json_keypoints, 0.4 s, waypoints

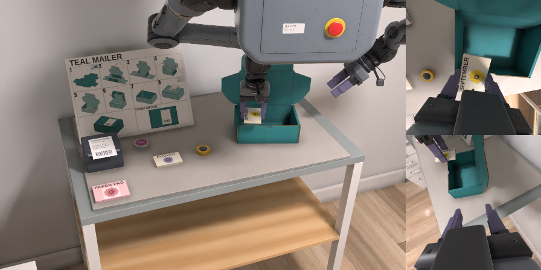R 385 -235 176, 3 71 -71, 100 -4 0, 55. L 299 60 129, 14 -1 -99, -12 -99 0, 57. Base. Camera -1185 290 1016, 84 -3 -55, -4 -100 0
{"right": {"points": [381.1, -320.1, 260.9, 347.1, -233.8, 176.0, 422.4, -236.8, 176.2]}, "left": {"points": [281.8, 61.7, 247.7, 293.9, 21.8, 128.7, 303.4, 98.1, 129.0]}, "base": [0.0, 0.0, 0.000]}

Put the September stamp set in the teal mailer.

{"right": {"points": [381.0, -320.3, 261.1, 346.9, -233.9, 176.2, 422.2, -236.9, 176.4]}, "left": {"points": [336.6, -24.4, 234.5, 349.3, -60.0, 115.7, 357.4, 7.0, 115.6]}, "base": [-0.1, 0.1, 0.000]}
